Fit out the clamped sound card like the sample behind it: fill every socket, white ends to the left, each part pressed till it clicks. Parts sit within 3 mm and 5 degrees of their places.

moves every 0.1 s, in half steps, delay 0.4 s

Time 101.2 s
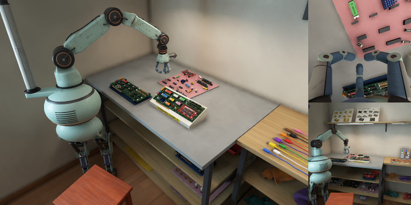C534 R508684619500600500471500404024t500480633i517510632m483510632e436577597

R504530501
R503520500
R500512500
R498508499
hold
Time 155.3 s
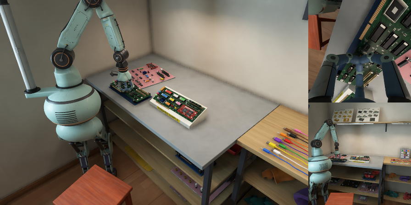C534 R444692576501600500576499565000t500493631i507503631m493504631e416547581

R503460502t500499500
R515474516i500500501
R532488534500502500500i500499500
R557496555500504500500t500501500i499499500m500499500
R575500573500506500500
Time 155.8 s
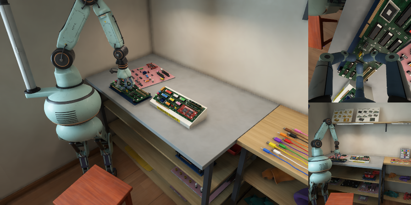C534 R444686576500600500576500565018t500483633i515509632m486509633e411544580

R587502587500508500500
R593502592500508500500
R593502592502508501500
R595500593503508500500
R594500595501508498500
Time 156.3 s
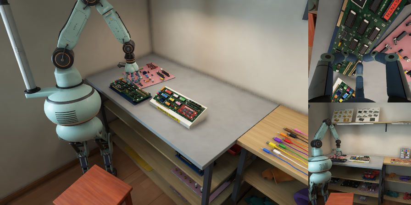C534 R458683590500600500579500562017t500484632i514508633m486508633e411545585

R594502595501508498500
R594502595501508498500
R590502590501506498500
R579504579502506497500
R562504561502506497500
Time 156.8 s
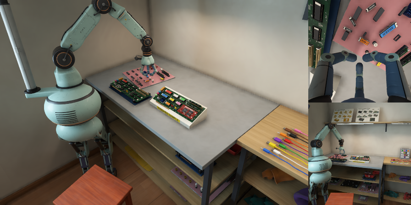C534 R483683615499600499583501556016t500484632i514508632m486508633e422559596

R540504537
R521504518
R510502507
R503500502
hold
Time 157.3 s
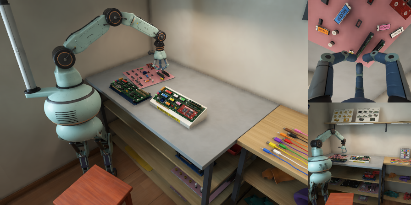C534 R504684636499600500586501551016t500484632i514508632m486508633e433579604

hold
R496510502
R492522504
R489532504
R488536506
R491536506
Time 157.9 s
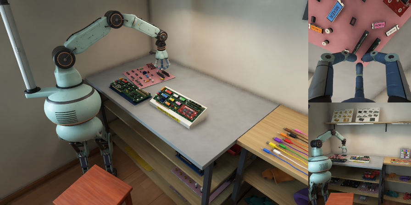C534 R506684638500600500586500551016t500484632i514508632m486508633e435583605

R493534502
R496526502
R499518502
R500510500
R500508500
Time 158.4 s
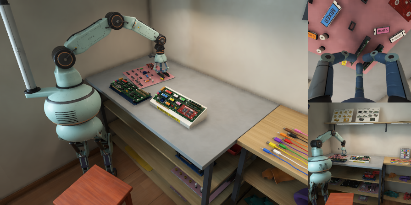C534 R503692639500600500586500551016t500484632i514508632m486508633e435586607

hold
hold
hold
Rt500504500i496497500m504498500
hold
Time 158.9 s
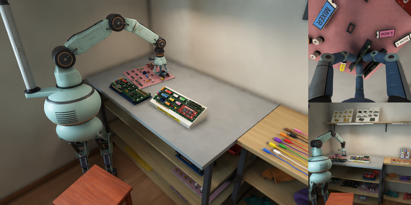C534 R503697639500600500586500551016t500484632i514508632m486508633e436588608

Rt500504500i496497500m505498500
Rt500504500i496498500m505498500
Rt500499500i495497500m505497500
Rm500499500
Ri495497499
Rt500504499i498499498m503498498
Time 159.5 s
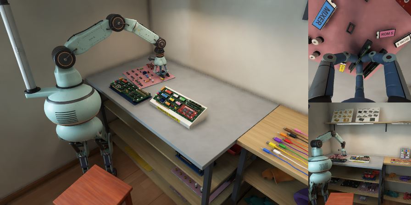C534 R503697639500600500586500551009t500488632i511506633m489506633e436588608

Rt500506497i496497495m506496495
Ri496497495m507496495
Ri495496495m506496496
Rt500504498i495496496
hold
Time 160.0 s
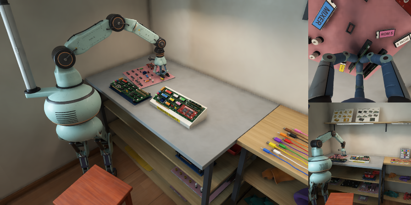C534 R503697640500600500586500551004t500487633i506504633m491505633e436588608

hold
R498484499
R498466499
R500448497
R499434494
R492434481
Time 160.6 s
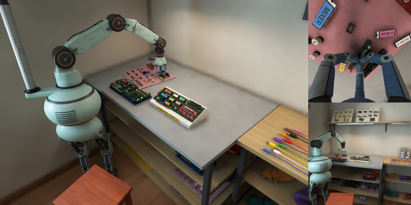C534 R503697639500600500586500551003t500489632i507505633m493505632e436588608

R483442460500498500500
R473464430500494500500
R463484405499494502500
R457496390499492502500
R453498382499492502500
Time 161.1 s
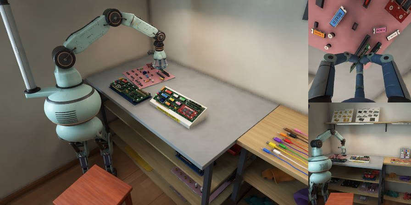C534 R502683637500600500586500551003t500489632i507505633m493504633e432578605

R451500381499492502500
R451500381499492502500
R451500381499492502500
R453500385499492502500
R460504403499492502500
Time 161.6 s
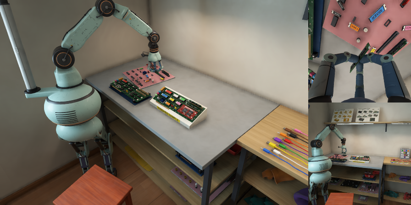C534 R492678612500600501583499556003t500489632i507505633m493504633e426561594

R469508422499494502500
R482510451
R491508476498498499500
R496506492
R500502497
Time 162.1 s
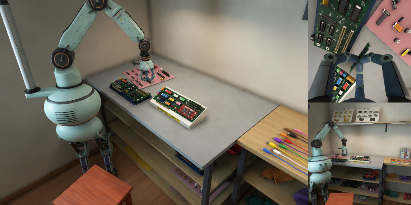C534 R479679581500600501578499562003t500489632i507505633m493504633e421551580

R501500498499500502500
hold
hold
hold
R496510502
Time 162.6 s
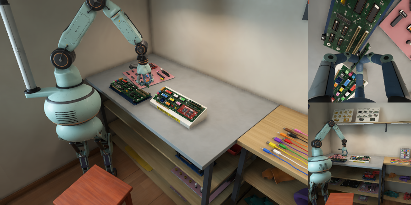C534 R476680574500600500577500564003t500489632i507505633m493504633e421550576

R492520504i495497497m506497496
R489526504501498498500
R486530505
R489530504
R493526502
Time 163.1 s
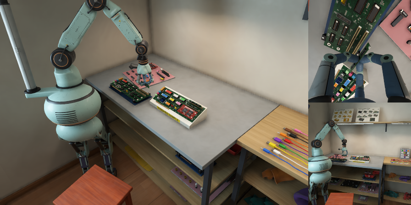C534 R476681574500600500577500564003t500489632i507505633m493504633e422551577

R494520501i495496496m505496496
R499514502
R500512500
R500510500
R500508500
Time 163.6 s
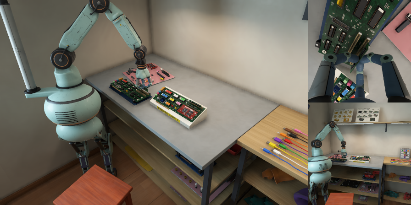C534 R473689575500600500576500564002t500489632i506505633m494505632e425554578

R500506500
hold
hold
Rt500503498i497497497m504497497
Rt500501499i499499499m501499499
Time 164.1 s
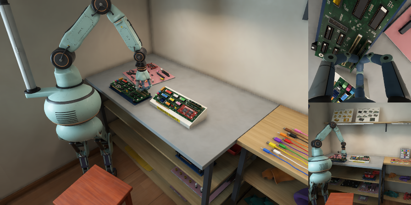C534 R473692575500600500577500564002t500489632i506505633m494505632e427556578

Rt500499500i501501500m499501500
Rt500497500i502501500m498501500
Rt500498500m498501500
hold
Rt500501500i503501500m498501500
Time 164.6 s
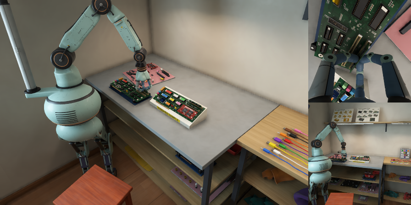C534 R473692575500600500577499564003t500488632i507505633m493505632e427556578

Rt500502500m498501500
hold
R500496500t500501500
R500492500
R500488500
R498484499
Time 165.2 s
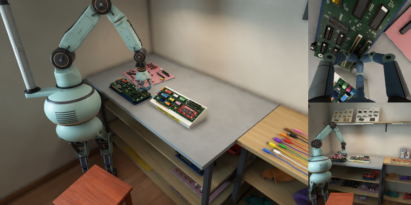C534 R473692575500600500577499564009t500487633i510506633m490507632e427556578

R495486496
R493492492
R495496494
hold
hold
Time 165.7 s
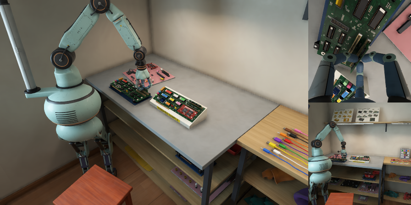C534 R473689575501600500577499564009t500487633i511507633m490507633e425554578

hold
Rt500505500i495497500m504497500
hold
Rt500500499i498498500m504497500
Rt500499499i501500499m505496499
Rt500507496i492495494m507495494
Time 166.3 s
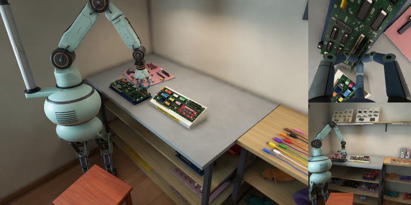C534 R472689574500600500577499564009t500487633i511507633m490507633e424553577

Rt500517488i481488482m516490483
Rt500524480i473484470m524485470
Rt500525478i473483467m526483466
hold
R500502500
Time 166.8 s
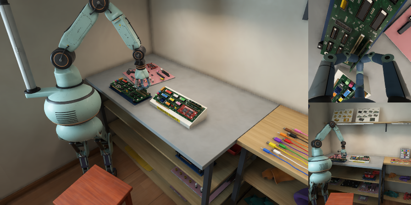C534 R472689574500600500577499564003t500488633i508505633m494504633e424553577

hold
hold
hold
hold
R500502500
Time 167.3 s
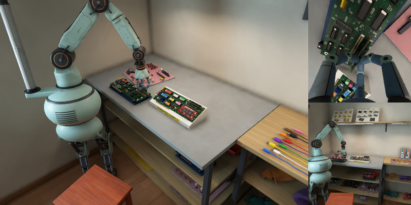C534 R472689574500600500577499564001t500491633i505506632m495506632e424553577

R500506500
R500510500
R500514500
R500518500
R500520500
R500518500
hold
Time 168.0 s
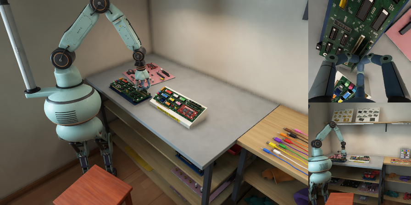C534 R472691574500600500576500564001t500491633i505506632m495506632e425554577

Rt500522480m526483467
hold
hold
R500502500t500512491i484490485m516490485
R500500500t500500501i499500500m501500500
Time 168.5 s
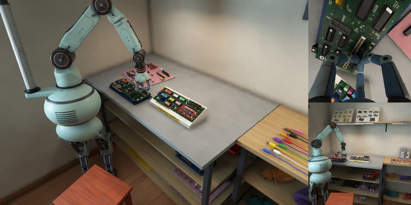C534 R472694574500600500577499564000t500492632i505505632m495505632e427556578

Rt500498500i501501500m499501500
Rm499501500
R500498500
R500490500
R500482500
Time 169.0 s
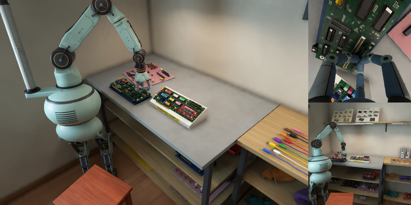C534 R472694574500600500577499564002t500490633i505506632m494506633e427556578

R500478500
R500482500
R500488500
R500494500
hold
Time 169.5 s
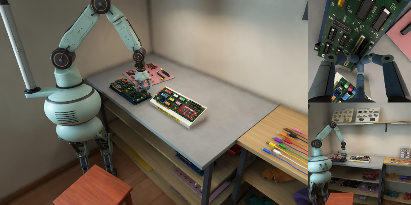C534 R472691574500600500576499564004t500489632i506507633m493507633e426555577

hold
Rt500504498i496494497m505495496
Rt500513490i485488485m516488484
Rt500520483i476484472m525484471
Rt500523480i474483468m526483467
Ri474483468m526483467
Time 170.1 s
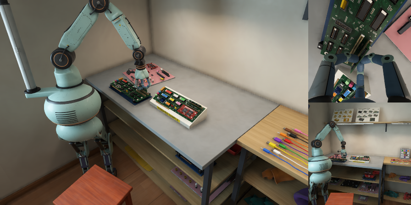C534 R472689574500600500577499564004t500489632i506507633m493507633e424553577

hold
hold
R500502500
hold
hold
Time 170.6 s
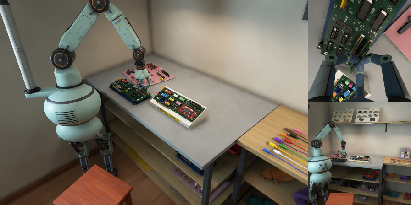C534 R472689574500600500577499564000t500491632i505505631m494505631e424553577

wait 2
R500502500
R500504500
R500510500
R500516500
R500520500
R500520500
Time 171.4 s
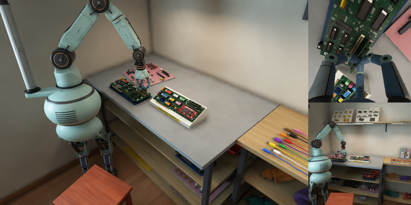C534 R472689574500600500577499564000t500491632i505505631m494505631e425553577

R500514500
R500506500
hold
hold
Rt500512491i485490486m516490486
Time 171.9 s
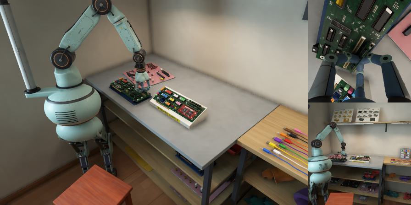C534 R472694574500600500577500564000t500491632i505505631m494505631e427556578

Rt500500501i499500500m501500500
Rt500498500i501501500m498501500
R500502500t500496500i503502500m497502500
Rt500490500i510504500m491504500
Rt500488501i510504500m491504500
Rt500492501i508503501m491504501
Rt500495501m493503501
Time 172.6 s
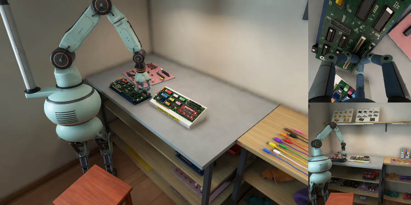C534 R472694574500600500577499564003t500489632i506506632m493506632e427556578

Ri502500501m496501501
Ri502500501
Rt500499501
R500500500t500500501
R500492500t500504499i497498498m503498498
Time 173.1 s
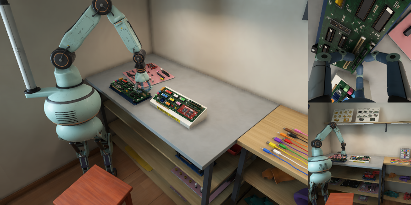C534 R472694574500600500577499564024t500478632i516510632m483510632e427556578

R500478500t500507497i493496496m507496496
R502462501t500508496i491495494m510495494
R504446501t500499501i503502502m498501502
R513446500m495503504
R523460500
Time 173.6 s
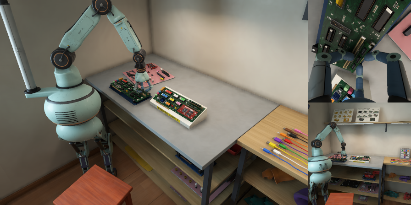C534 R472693574500600500576499564025t500478632i516509632m482510632e427556578

R523476500t500499501
R513488500
R504496501
Ri501500500
hold
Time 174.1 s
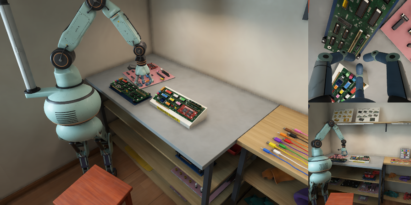C534 R475681574500600500577499564022t500480632i516509632m484509632e421550577

hold
R496510499t500496500i504502500m496502500
R488520499
R484528501
R483534502i501501500m499501500
R487536500499502502500
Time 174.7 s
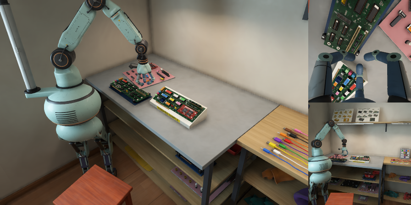C534 R476680574500600500576499564024t500480632i517510633m483510633e421550576

R490536500
R494532501500500500500
R497524500
R500516500
R500510500
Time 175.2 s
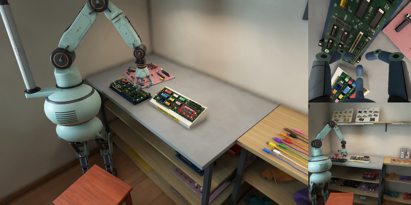C534 R473687574500600500577500564032t500476632i521512633m479512633e424553577

R500506500
hold
hold
R498500499
R497500498
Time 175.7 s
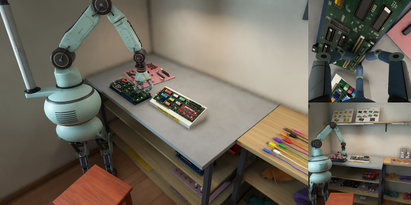C534 R472693574500600500577500564032t500476632i521512633m479512633e427556578

R497500498
hold
R498500499
hold
hold
hold
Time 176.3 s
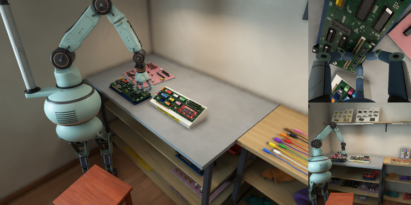C534 R472694574500600500577500564032t500476632i521512633m479512633e427556578

R500502497
hold
hold
hold
R498500499
hold
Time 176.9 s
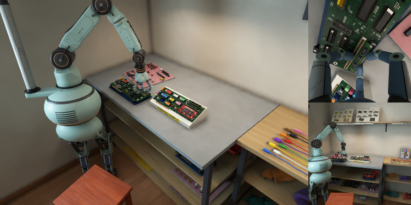C534 R471694573500600500577500564032t500476632i521512632m480512632e427556578

R497498498i500499500m499499500
hold
R497498498
R497498498
R495498496
R495498496i500498500
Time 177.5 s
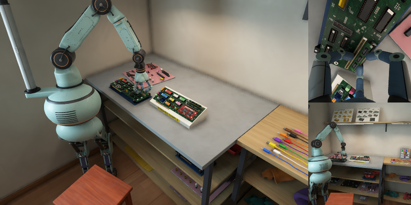C534 R471693573500600500577500564032t500476632i521513632m479513632e427556577

R495498496
hold
R497500498m499498501
hold
Rm500499501
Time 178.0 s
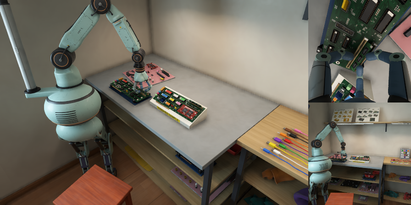C534 R470692572500600500577500564032t500476632i521513632m479512632e426555577

hold
Ri501499501
hold
R498502499
R497502498
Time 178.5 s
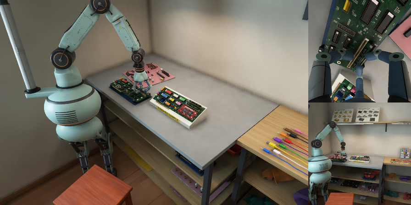C534 R470692572500600500577500564032t500476632i520512632m479512632e426554577

R497500498
R495500496
R496500495
R498498496i500501500m500501500
R497498498
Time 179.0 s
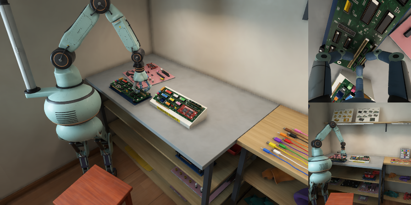C534 R470692572500600500577500564032t500476632i521512633m479512633e426554577

R497498498
hold
R498500499
hold
hold
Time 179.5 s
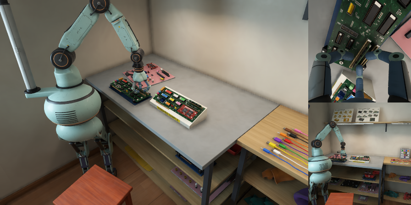C534 R469691571500600500577500564032t500476632i521512633m479512633e425554576

hold
hold
R503500502t500505500i495497499m505497499
R508502506
R508504506t500504500i495498500m505497500
R505506504t500503500i496498500m504498500
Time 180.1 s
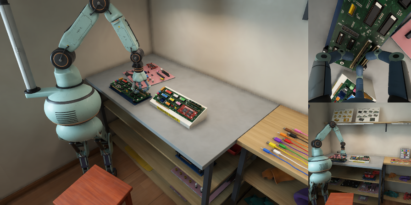C534 R468691571500600500577500564032t500476632i521512633m479512633e425553576

R502506501t500503500
R500506500t500501499i497498498m503498498
R500506500t500506496i491495494m509494494
Rt500502499i497498498m503498498
Rt500505497i493496496m507496496
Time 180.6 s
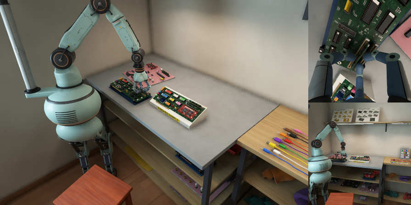C534 R470692572500600500577500564019t500482633i515509633m485509633e426554577

Rt500498503i504503504m495503504
Ri505503504
Rt500497503
Rt500505501i497498501m503498501
Ri496498500m504498500
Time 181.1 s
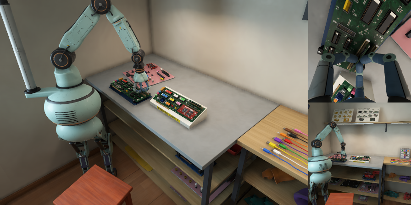C534 R470693572500600500577500564005t500487630i508505629m492504629e427555577

Rt500506500i496497500m505497500
Rt500500499i496497500m501500500
Ri495497499
Rt500500499i495496499
Rt500503498i499499498m502498498
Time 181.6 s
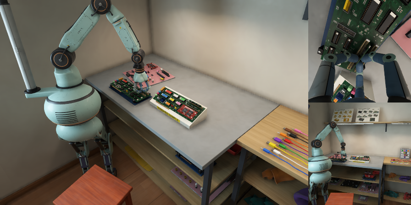C534 R470693572500600500577500564008t500489633i510506633m490506633e427555577

Rt500505497i497498496m505496496
Rt500506497i496497496m506496496
hold
Rt500504498
Ri497496497
